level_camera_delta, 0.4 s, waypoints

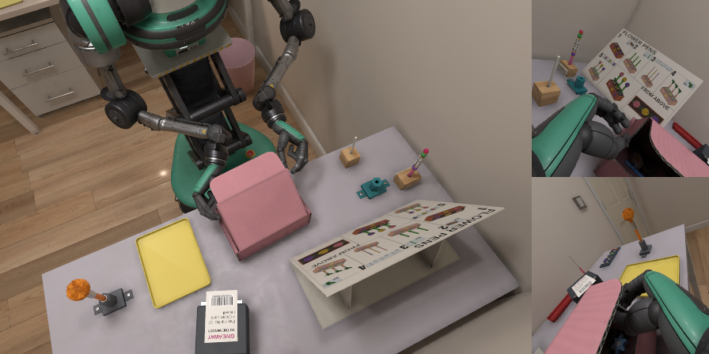R -158 855 344, 47 38 -80, -86 0 -51, 0, tips 14 39 124, 23 52 125, 6 54 125, -10 43 56, -22 42 51. L 31 833 469, -17 37 -91, -98 2 19, 6, tips 17 -38 123, 25 -60 126, 6 -58 125, -10 -43 56, -22 -42 51. Camera 950, -4 88 47, 100 4 0

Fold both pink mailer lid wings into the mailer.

R500501500500500500500t505510496i498490496m500497499r500500500l501500500 L504418510512527472503t499502500i500500500m500500500r500502506l500502505
